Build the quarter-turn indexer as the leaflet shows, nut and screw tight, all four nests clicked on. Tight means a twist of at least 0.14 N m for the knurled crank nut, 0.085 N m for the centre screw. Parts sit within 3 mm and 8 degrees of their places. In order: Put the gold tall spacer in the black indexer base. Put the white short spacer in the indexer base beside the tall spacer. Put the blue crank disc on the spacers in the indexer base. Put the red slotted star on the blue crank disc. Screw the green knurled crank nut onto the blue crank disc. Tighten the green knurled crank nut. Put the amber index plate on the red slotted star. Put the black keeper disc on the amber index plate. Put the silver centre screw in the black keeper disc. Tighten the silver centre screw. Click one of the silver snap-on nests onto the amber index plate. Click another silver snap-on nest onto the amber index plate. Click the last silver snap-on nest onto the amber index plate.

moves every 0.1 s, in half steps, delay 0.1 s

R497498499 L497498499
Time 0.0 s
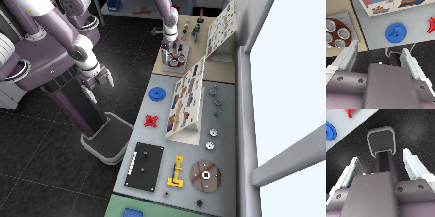C557 R430652367499600500445499417094e395534371 L505670442500600500445500417094e467555446

L481480512500494500500
L456454533500486500500
L439436549499480498500
R494498501 L433432554500478500500
L432432552501478502500
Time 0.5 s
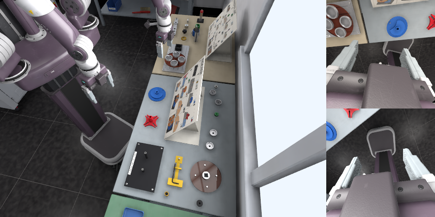C557 R430652367499600500445499417094e395534371 L495659451501600500456500410094e458543452

L436432550501478502500
L436432550501478502500
L436432550501480502500
L435432553501480502500
L433432554501478502500
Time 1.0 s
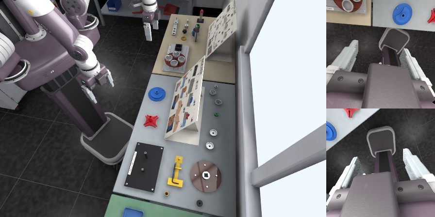C557 R430652367499600500445499417094e395534371 L480644463501600500472500404094e443530458

L432432552501478502500
L432432552501478502500
L448448540501484502500
L475476517
hold
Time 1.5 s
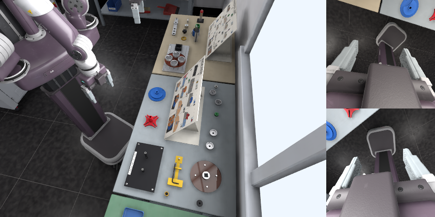C557 R430652367499600500445499417094e395534371 L465629475501600499488499401094e421521460

hold
hold
B503499503
B512496510
B523491519
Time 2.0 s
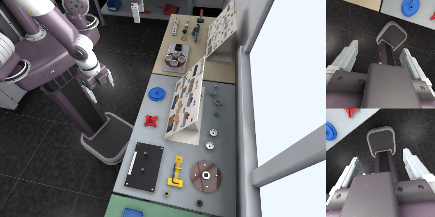C557 R431651367499600499445499416094e395534371 L465629475500600500489500401094e421521460

L503498492 B535487528
B545484536
B553482543
B559480548
B562479551
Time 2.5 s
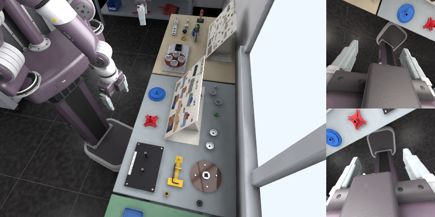C557 R452652357499600500456499410094e414534358 L473629468500600500501500400094e429521450

B563479551
B561479550
B557480547
B551482542
B543485534
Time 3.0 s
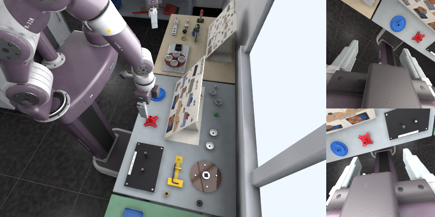C557 R484652348499600499473499404094e446534343 L485629462500600500519500402094e445521435

B532489526
B521493517
hold
hold
hold
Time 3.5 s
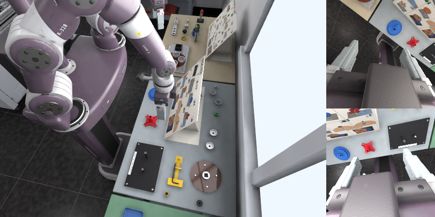C557 R497652347499600499479499402094e462534338 L490629460500600500526500403094e453520430

hold
hold
hold
hold
hold
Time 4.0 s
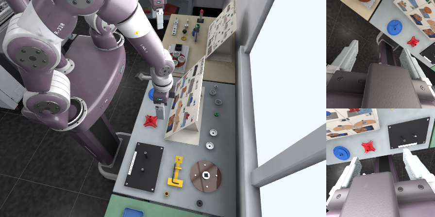C557 R496652347499600499479499402094e462534338 L490629460500600500526500403094e453521430

hold
hold
R498506498e500508500 L498506498e500508500
R500522498e500522500 L500520498e500522500
R500536498e500536500 L500536498e500536500
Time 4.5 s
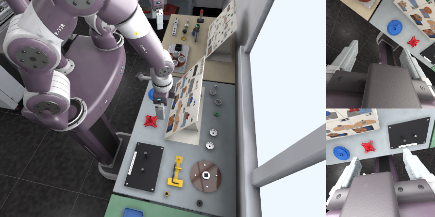C557 R496653347499600499479499402094e462535338 L489630460500600500526500403094e453521430

R498546498e502546502 L498546498e502544502
R498552498e506550501 L498552498e507546505
R498548498e504546502 L498546498e504544502
R498544498e502544500 L498542498e500544500
R498542498e498542500 L498540498e498544498
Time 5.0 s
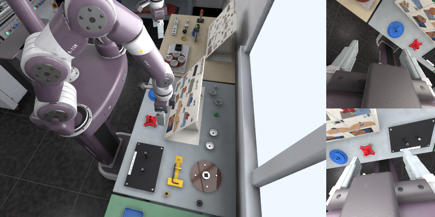C557 R496665347499600499479499402094e463546338 L489643460500600500526500403094e454532431

R498544498e500544500 L498542498e500544500
R498542498e500544500 L498542498e500544500
R498540498e498542500 L498540498e500542500
R498536498e496540498 L498536498e498540498
R498528498e492534499 L496528498e491538493
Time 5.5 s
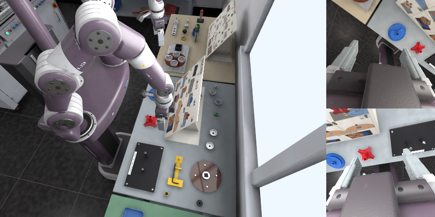C557 R496677347499600499479499402094e463558338 L489654460500600500526500403094e454544431

R498514498e494520499 L496514498e491524495
hold
hold
hold
hold
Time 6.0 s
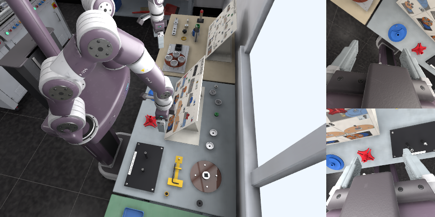C557 R496680347499600499479499402094e462562338 L489657460500600500526500403094e453549430

R498524462502526500489
R499548424502554500479
R499558404502566498500
R501558401500566498489 L500498496
R499558402498566500500
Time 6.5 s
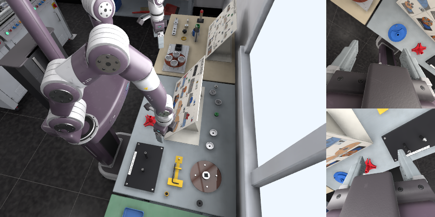C557 R496689332499600501445501416062e468567331 L489657460500600500526500403094e453549430

R499556404498566500490
R499556404498568498500
R499556404498568498500
R497558404498566498500
R497558404498566498500
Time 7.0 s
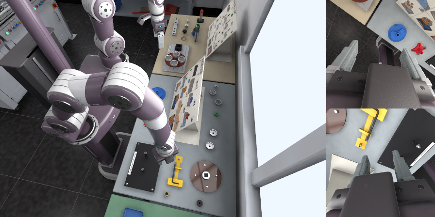C557 R496704308499600501407500462052e477578314 L489657460500600500526500403094e453549430

R499556404498566498500
R499556404498566500500
R499558404498568500500
R498554410498562498500
R497532442498540498500
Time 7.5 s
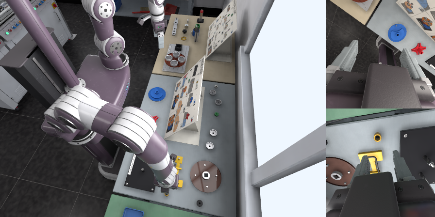C557 R497720284499600501402499521052e480594294 L489657460500600500526500403094e453549430

R498510478
hold
hold
hold
hold
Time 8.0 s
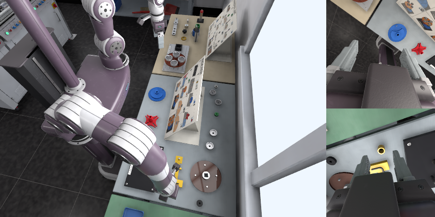C557 R497722279500600500405500532052e479598289 L489657460500600500526500403094e453549430

R498526500498500500487
R496552502498500500481
R496554502
R498538500
R498524500
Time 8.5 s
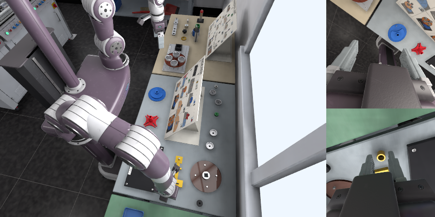C557 R497732279500600500405500532033e481606289 L489657460500600500526500403094e453549430

R496514500
R498506500
R498504500
hold
hold
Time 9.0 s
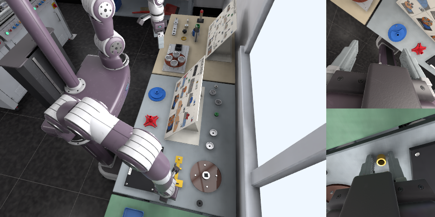C557 R497735279500600499405500532033e482609288 L489657460500600500526500403094e453549430

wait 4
R496498500
hold
hold
hold
R498496500
R498494500
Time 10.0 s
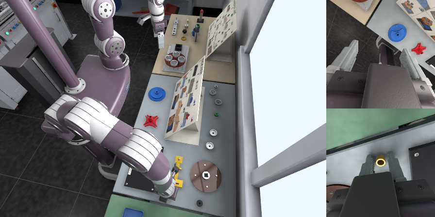C557 R496735279500600499405500532033e482609288 L489657460500600500526500403094e453549430

R498494500
hold
hold
R498498500500500500467
hold
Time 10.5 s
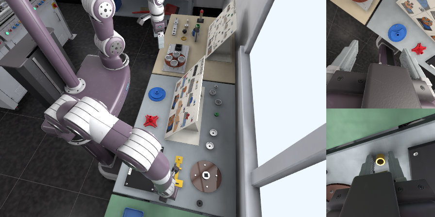C557 R496734279500600499405500532033e482609288 L489657460500600500526500403094e453549430

hold
hold
hold
R500488500
R498474500
R498458500
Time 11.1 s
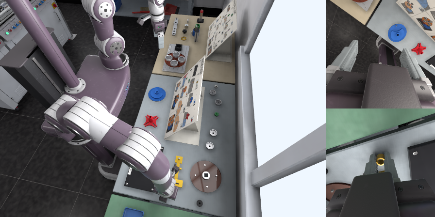C557 R496733279500600499405500532019e482608288 L489657460500600500526500403094e453549430

R496452500
R498466500
R498486500
hold
hold
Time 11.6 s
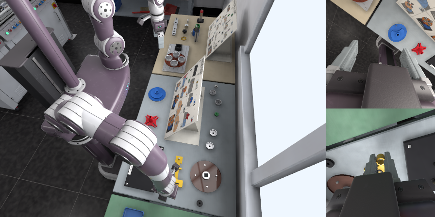C557 R496725279500600499405500532019e480600289 L489657460500600500526500403094e453549430

R481478532
R462458564
R453448579
R451450581502498500500e496444547 Le500502500
R451456583e504450548 Le500504500
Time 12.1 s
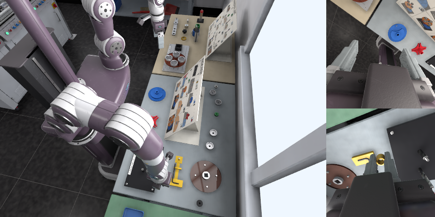C557 R488716293501600499405501532019e478589299 L489657460500600500526500403094e453549430

R451462583
R450468585500498502500
R448470585502496500500
R446474587
R447478581
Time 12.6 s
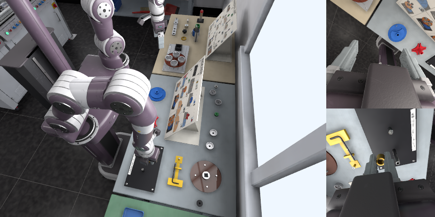C557 R475707316501600499405501530019e477580316 L489657460500600500526500403094e453549430

R464488550
R486496517
hold
hold
hold
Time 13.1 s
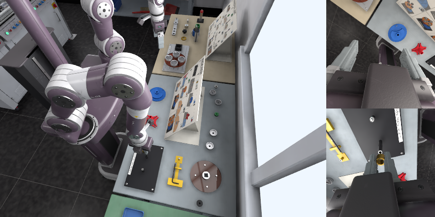C557 R471706322500600500405500530019e476579322 L489657460500600500526500403094e453549430

R500520502
R500540502
R500540500
R500524500500500500500
R500510500
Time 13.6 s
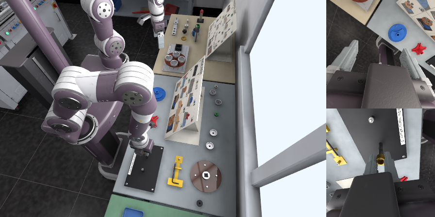C557 R471713322500600500405500530019e481586322 L489657460500600500526500403094e453549430

hold
hold
hold
R498532498
R498564498
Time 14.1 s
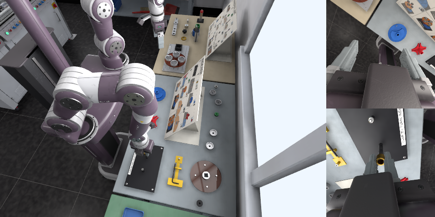C557 R471714322500600500405500530019e481587322 L489657460500600500526500403094e453549430

R498576498
R500570500
R498548500
R498522498
R498506498
